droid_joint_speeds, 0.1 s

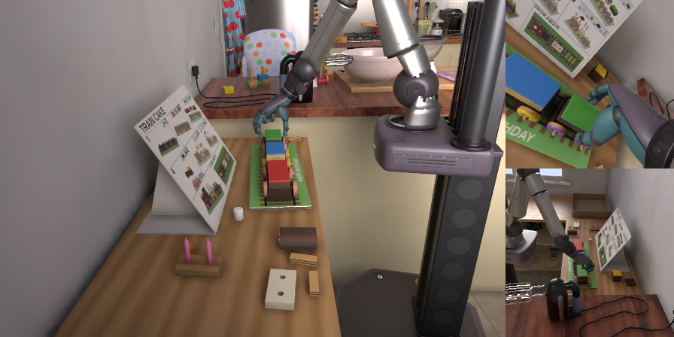R joints 5 25 -17 123 -88 -25 62, 484 -73 80, 1 -3 -100, 97 26 1, 67, tips 15 3 124, 24 85 126, 7 85 125, -10 41 62, -22 40 57. Torso joints 644. Base. Camera 203 1124 494, 26 -88 -40, -96 -27 -4

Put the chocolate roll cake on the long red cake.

[-0.04, -0.10, -0.05, -0.02, -0.29, -0.01, 0.30, 0.32, 0.000, 0.000, 0.000, 0.000, 0.000, 0.000, 0.000, 0.000, 0.000, 0.000, -0.001, 0.014, -0.002, 0.000, 0.013, 0.000, 0.000, 0.000, 0.00]
